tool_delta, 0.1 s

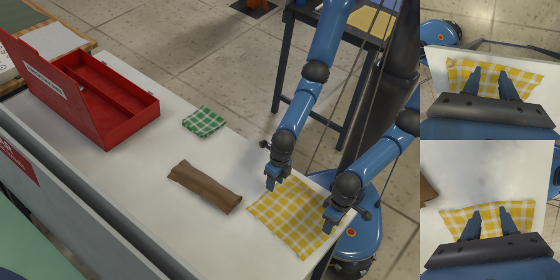R 266 1261 997, 0 100 0, 70 0 71, 42. L 439 1261 821, 0 100 0, -70 0 -71, 41. Base. Camera 1305, 2 72 69, 100 -3 0

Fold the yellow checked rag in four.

R500500517500500502500 L499504516500500502500 B500500500
